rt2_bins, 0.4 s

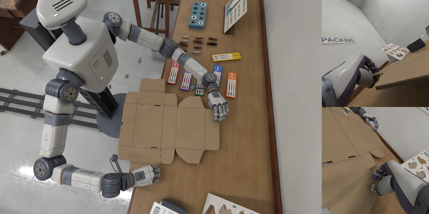R 536 -374 822, 19 15 -97, 74 62 24, 16, tips 14 32 124, 21 63 125, 4 64 125, -12 64 122, -27 66 109. L 752 -13 874, 40 -72 -57, -28 50 -82, 5, tips 16 -41 121, 21 -59 123, 4 -63 124, -12 -60 122, -28 -62 109. Base. Camera 624 -395 1676, -18 38 -90, 93 37 -3

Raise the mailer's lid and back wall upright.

0 128 128 128 128 128 128 175 129 127 128 128 128 128 128 128 128 128 128 128 128 128 128 129 127 128 127 127 127 255 128 128 128 128 128 128 128 128 128 128 128 128 128 129 128 128 128 128
